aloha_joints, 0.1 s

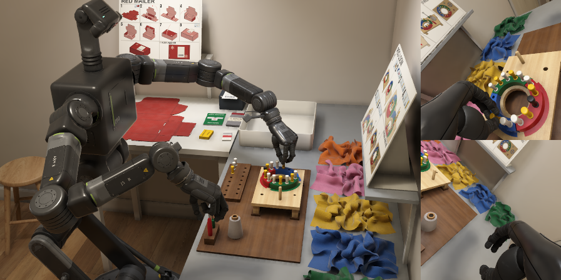R joints 34 67 -22 114 64 -75 22, 455 -351 210, 0 0 -100, 98 18 0, 30, tips 15 24 124, 23 69 126, 6 69 125, -10 40 66, -21 39 59. L joints 75 38 -84 76 79 -43 -2, 605 152 115, 5 -3 -100, -77 64 -6, 1, tips 15 -38 124, 24 -54 125, 5 -55 124, -10 -43 56, -22 -42 51. Torso joints 331. Base. Camera 767 -1459 1039, -23 86 -46, 97 23 -5
[1.313, 0.656, -1.462, 1.325, 1.382, -0.756, -0.034, 0.01, 0.015, -0.038, 0.124, 0.024, -0.054, 0.125, 0.005, -0.055, 0.124, -0.010, -0.043, 0.056, -0.022, -0.042, 0.051, 0.596, 1.176, -0.388, 1.994, 1.110, -1.303, 0.379, 0.31, 0.015, 0.024, 0.124, 0.023, 0.069, 0.126, 0.006, 0.069, 0.125, -0.010, 0.040, 0.066, -0.021, 0.039, 0.059, 0.331, 0.000, 0.000, 0.000]

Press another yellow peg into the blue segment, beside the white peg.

[1.298, 0.654, -1.468, 1.317, 1.380, -0.747, -0.040, 0.00, 0.017, -0.058, 0.116, 0.022, -0.046, 0.122, 0.005, -0.045, 0.120, -0.011, -0.043, 0.056, -0.022, -0.042, 0.051, 0.599, 1.174, -0.389, 1.992, 1.109, -1.305, 0.378, 0.31, 0.015, 0.024, 0.124, 0.023, 0.069, 0.126, 0.006, 0.069, 0.125, -0.010, 0.040, 0.066, -0.022, 0.039, 0.059, 0.331, 0.000, 0.000, 0.000]
